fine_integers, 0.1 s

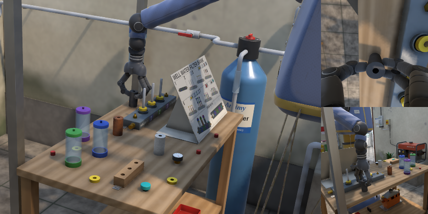R 912 -476 52, 1 0 -100, -100 -1 -1, 30, tips 0 -27 158, 15 26 160, -15 25 160. Base. Camera -21 1427 798, 36 -87 -35, -91 -41 8
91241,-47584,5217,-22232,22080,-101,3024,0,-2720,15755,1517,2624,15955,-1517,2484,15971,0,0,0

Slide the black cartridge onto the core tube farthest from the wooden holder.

91187,-47624,7609,-22230,22073,-95,1524,0,-1973,15471,1517,1945,15680,-1517,1806,15686,2,1,4
